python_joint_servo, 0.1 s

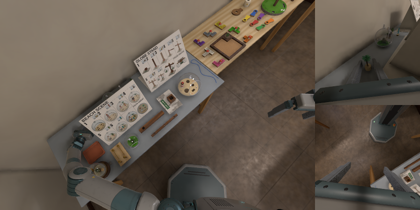R joints 119 48 -89 111 -63 104 -113, 498 -249 1228, 0 0 -100, 0 100 0, 128. L joints 57 79 -120 47 57 47 -130, 526 868 834, 91 -1 -42, -1 -100 0, 40. Torso joints 725. Base. Camera 259 242 1898, 36 11 -93, 8 -99 -9
right.servo_j([2.084, 0.839, -1.551, 1.944, -1.096, 1.810, -1.975])
right.gripper.move(0.128)
left.servo_j([1.002, 1.385, -2.100, 0.819, 0.987, 0.816, -2.270])
left.gripper.move(0.040)
torso.move(0.725)
base.move(0.000, 0.000, 0.000)

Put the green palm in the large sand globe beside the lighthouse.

left.servo_j([1.005, 1.385, -2.100, 0.821, 0.984, 0.813, -2.268])
left.gripper.move(0.000)
